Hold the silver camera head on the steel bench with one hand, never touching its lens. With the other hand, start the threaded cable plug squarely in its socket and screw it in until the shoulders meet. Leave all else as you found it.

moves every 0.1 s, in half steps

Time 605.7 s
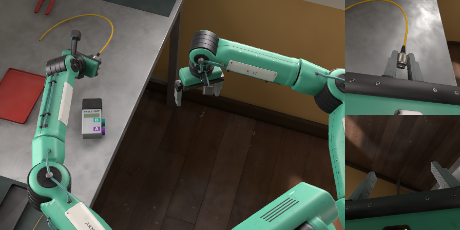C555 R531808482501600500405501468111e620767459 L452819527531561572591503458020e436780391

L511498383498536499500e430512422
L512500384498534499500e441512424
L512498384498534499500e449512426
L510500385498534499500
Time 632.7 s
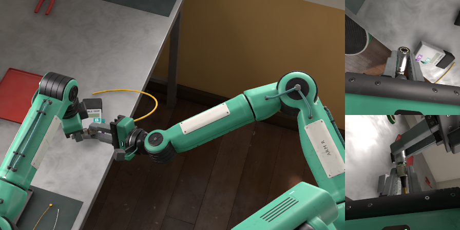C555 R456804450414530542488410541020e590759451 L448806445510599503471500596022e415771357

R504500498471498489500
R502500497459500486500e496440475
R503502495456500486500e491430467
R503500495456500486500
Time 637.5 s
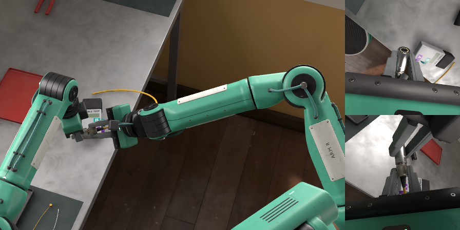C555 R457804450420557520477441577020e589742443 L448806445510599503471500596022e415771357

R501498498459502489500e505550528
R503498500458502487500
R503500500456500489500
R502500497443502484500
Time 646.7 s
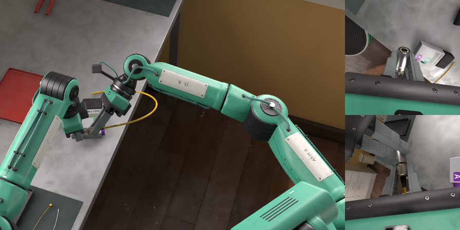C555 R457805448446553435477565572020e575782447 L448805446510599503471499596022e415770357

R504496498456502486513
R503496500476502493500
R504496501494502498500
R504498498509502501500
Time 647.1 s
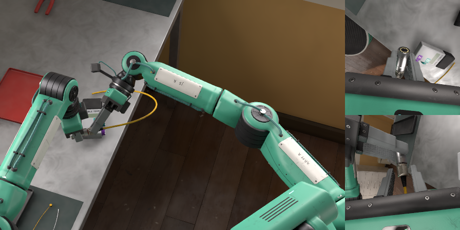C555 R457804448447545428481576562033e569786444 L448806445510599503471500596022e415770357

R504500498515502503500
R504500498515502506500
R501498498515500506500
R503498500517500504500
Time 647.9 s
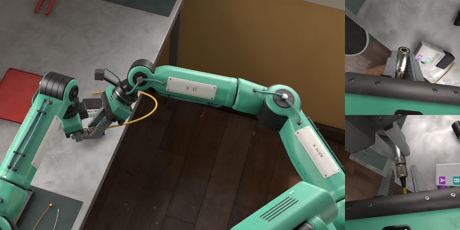C555 R456805449436569467473520594033e582775451 L448805445510599503471500596022e415770357

R503498502599500530500e551406504
R502496501589500526500
R500494503581502524500
R502496501564502520500e491384447
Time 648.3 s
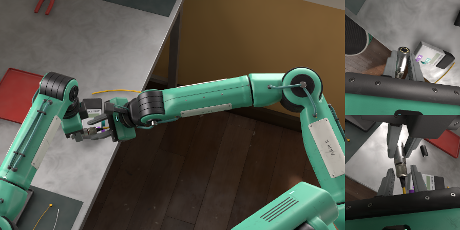C555 R456805450423563511476455586033e590752448 L448806445510599503471500596022e415771357

R504496498549500514500
R504498498541498511500
R502500501541500511500e502538521
R502498504540500513500e507576542
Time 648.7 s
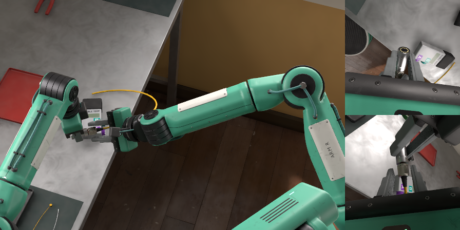C555 R456805450418550528480429567033e589744444 L448806445510599503471500596022e415771357

R502494504547502516500
R502492501556502517477
R500492497543500515500
R501494498
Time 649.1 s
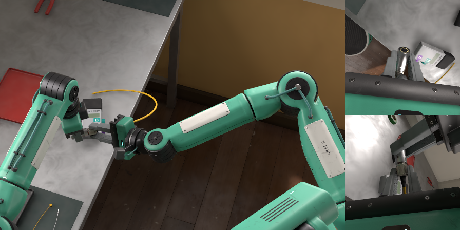C555 R456804450414530541489410542020e590759450 L448806445509600503470500596022e415771357

R503494500504500501500
hold
R502498497488500496500
R502500497471500492500
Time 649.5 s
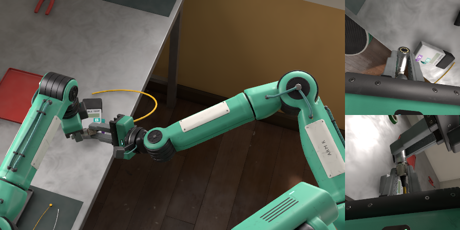C555 R456804450415534540486413547020e590758450 L448805445510599503471500596022e415771357

R502500497459498489500e498448479
R502500497458498487500
R503500495458500487500
R503500495458500487500e489454473
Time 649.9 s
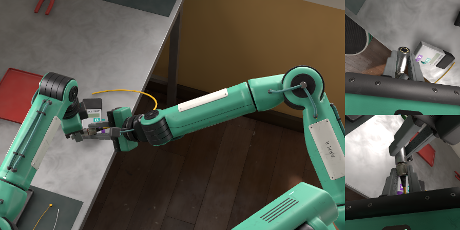C555 R456805450419553525479433572020e590746445 L448806445510599503471500596022e415771357

R502498497456502489500e495492494
R502498497456502489500e504546525
R503498500455500488500
R503498500451500486500
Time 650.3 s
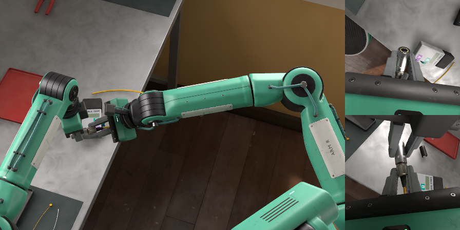C555 R457805450425566505474463589020e591751448 L448805446510599504471499596022e415770357

R503498495438500481500
R502498494424500479500
R502498494417500476500
R503498495415502475500
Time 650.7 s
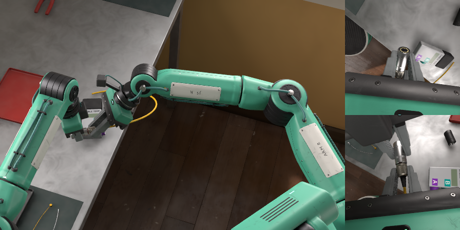C555 R457805448437569466471520594020e585770451 L448805446509599504470499596022e415770357

R503496495417502476500
R503496495419502476500
R503494495432502479500
R502496497447502485513
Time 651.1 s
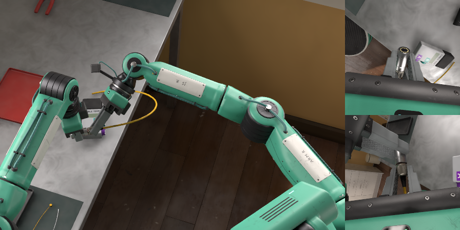C555 R457805448446553434477566571020e572783446 L448805446509600503471499596022e415770357

R504496498470504491500
R504500498491502496500
R506498499517502504500
R503500500542502513500
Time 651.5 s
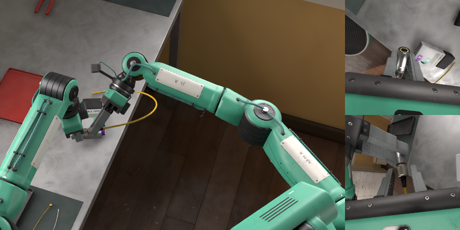C555 R457804448446550433479570569033e571785445 L448806445510599503471500596022e415771357

R503500502571502520500
R503500502594502526500
R503498502601502529500
R503498502600500531500
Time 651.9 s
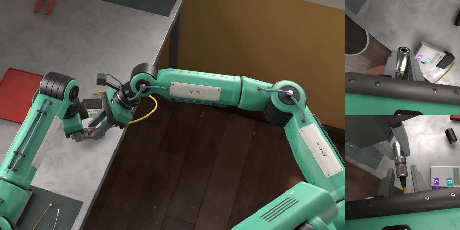C555 R457805449433570476472507596033e585771451 L448805445510599503471500596022e415771357

R500496503591500527500
R499496502583502524500e515384469
R500496500570502522500e492372445
R503496500553500515500e481394440
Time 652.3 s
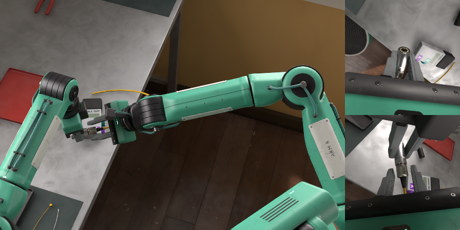C555 R456805449422560515476449583033e590747445 L448806445510599503471500596022e415771357

R506498499541498511500e486458471
R503498500538500512500e501528516
R502498504538500512500e510570541
R500494503542500513500e508588545
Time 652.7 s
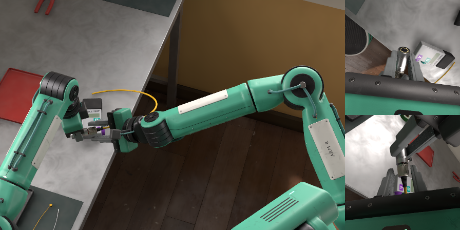C555 R456805450417548530481426564033e590747445 L448806446510599503471500596022e416771357

R502492501550502515500
R501492498551502518500
R501492498531500512500
hold
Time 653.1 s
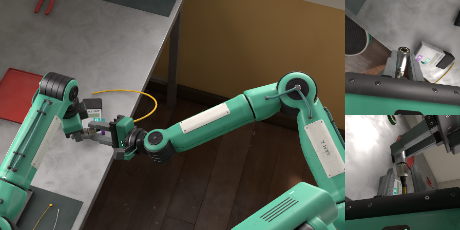C555 R456804450414530541488410542033e590760451 L448806445510599503471500596022e415771357

R503496500502500501500
R503498500
hold
R503498500500500500477
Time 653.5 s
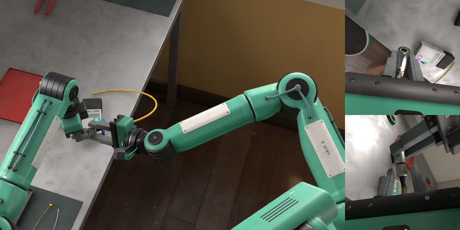C555 R456804450414530541488410541033e590761451 L448806445510599503471500596022e415771357

R503500500
R503500500496500499500
R503500500480500493500
R503500500465500488500
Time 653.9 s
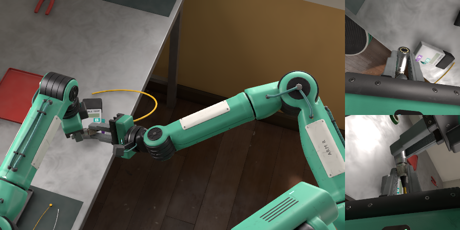C555 R456804450415537538485415550020e591759451 L448806446510599503470500596022e415771357

R504500498454500485500
R502502497450500485500
R504500498449502486500e494464484
R501500498447502485500e498516506
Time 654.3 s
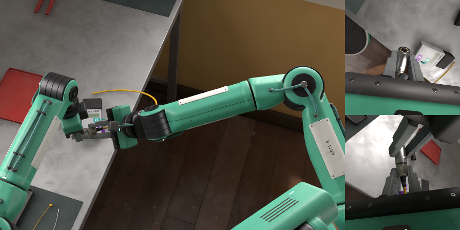C555 R456804450420557520477441577020e591749447 L448805445510599504471499596022e415771357

R503500500445502484500e501568527
R503500500443500484500
R504500498433500480500
R503500495427500479500
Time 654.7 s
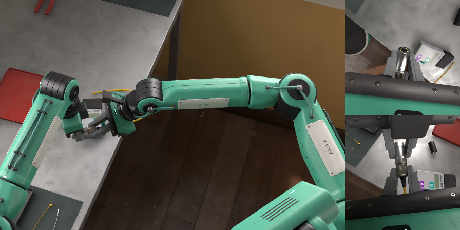C555 R457805449428569494472478594020e590764452 L448805446510599504471499596022e415770357

R503498495441500483500
R502498497459502489500
R502498497470502491500
R504498498473502493500
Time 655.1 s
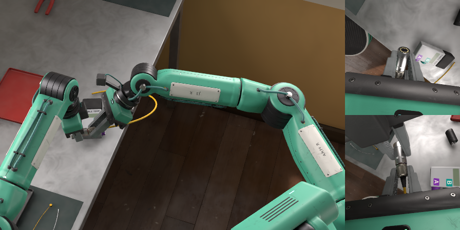C555 R457805448436569467471518594020e585774452 L448805446509599503471500596022e415770357

R504498498473502493500
R503498500471502492500
R503496500472502491500
R503498500474502492500
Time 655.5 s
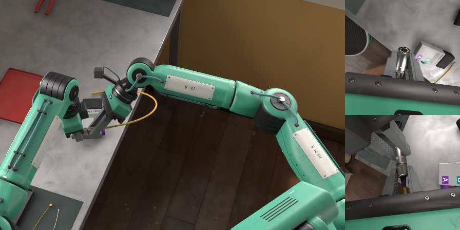C555 R457805448440565453473539588020e581779450 L448805446510599503471500596022e415770357

R504498498473502493500
R503498500473502493500
R503496500474502492500
R503496500474502492500
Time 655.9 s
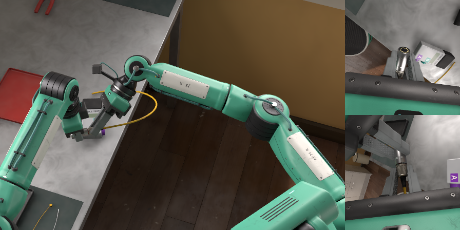C555 R457805448444558441476557578020e576783448 L448805446510599503471500596022e415770357

R503496500477502494500
R503498500482502495500
R503496500485502494500
R503496500485502494500
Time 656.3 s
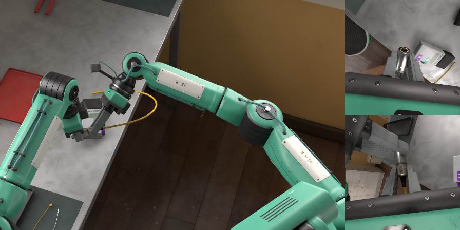C555 R457805448446552433478568570020e572785446 L448805446510599503471500596022e415770357

R503498500483504496500
R503498500483504496513
hold
R503496500497502498500
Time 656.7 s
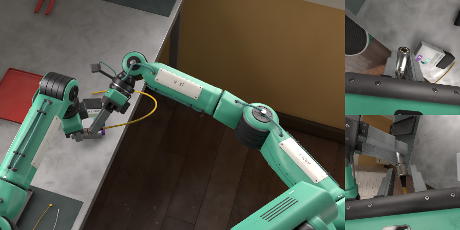C555 R457804448447546429481576563033e569787444 L448806445510599503471500596022e415770357

hold
R504498498498500499500
hold
R502498497502500501500
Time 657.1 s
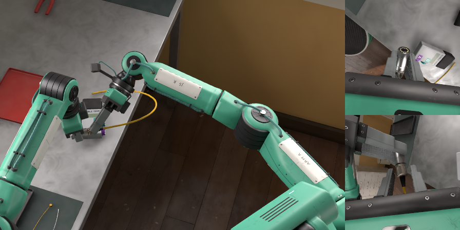C555 R457804448447545428481576562033e569787444 L448806445510599503471500596022e415770357

R502498497518500505500
R504500498541502511500
R504498501568502521500
R503500502591500527500
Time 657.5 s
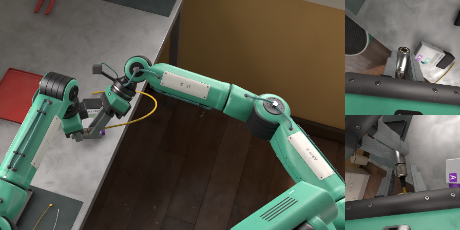C555 R456805448441563449475546585033e577783449 L448806446510599503471500596022e415770357

R503498502601500529500
R502498501600500531500
R500496503593500528500
R500496503583502524500e524398483
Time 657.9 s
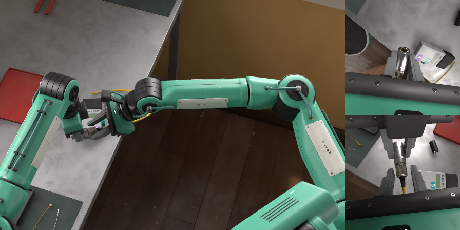C555 R456805449428569493472481594033e590766452 L448805445510599503471500596022e415770357

R502494501573502521500e505388465
R503496500561500518500
R503498500550498515500
R502498501549500514500
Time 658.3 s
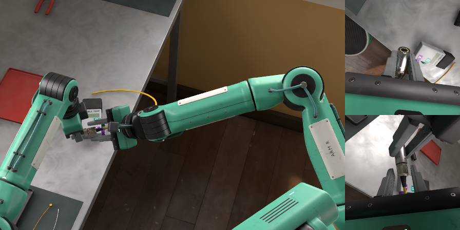C555 R456805450419553525479433571033e590748446 L448805445510599503471500596022e415771357

R502496504550500515500
R502492501556500517500
R502492501552502517477
R501492498531502512500
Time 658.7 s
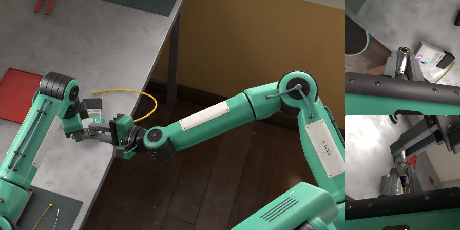C555 R456804450414531541488410543021e590759450 L448806445510599503471500596022e415771357

hold
R503496500
R503498500496500499500
R503498500480500493500
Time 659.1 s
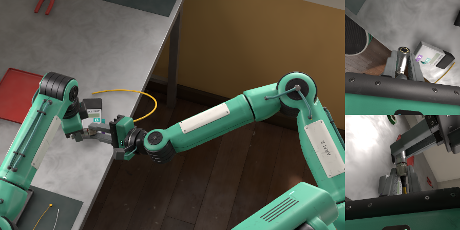C555 R456804450414530541488410542020e590761451 L448805445510599503470500596022e415771357

R503500500464500489500
R504500498456500486500e500450483
R502502497451500486500
R502500497450500485500e495462482
